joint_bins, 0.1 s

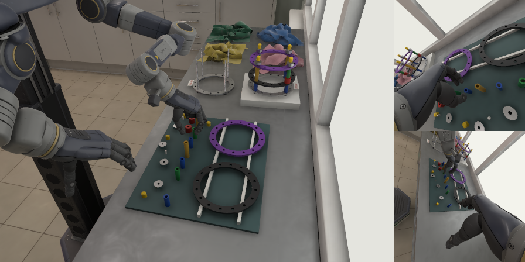R joints 88 65 -55 100 98 -103 -45, 366 -375 217, 0 0 -100, 58 82 0, 96, tips 15 -12 123, 21 106 124, 4 106 125, -13 107 122, -28 104 102. L joints 3 67 -88 94 31 -104 103, 452 -31 80, 0 0 -100, -94 -33 0, 27, tips 15 -26 124, 23 -67 125, 7 -68 125, -10 -41 66, -21 -39 59. Torso joints 664. Base. Camera 675 -721 641, -22 76 -62, 97 24 -4

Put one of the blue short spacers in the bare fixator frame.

128 128 128 128 128 128 128 255 128 128 128 128 128 128 128 128 128 128 128 128 128 128 128 129 125 126 126 125 131 129 72 128 128 128 128 128 128 128 128 128 128 128 128 128 128 128 128 128 128 128
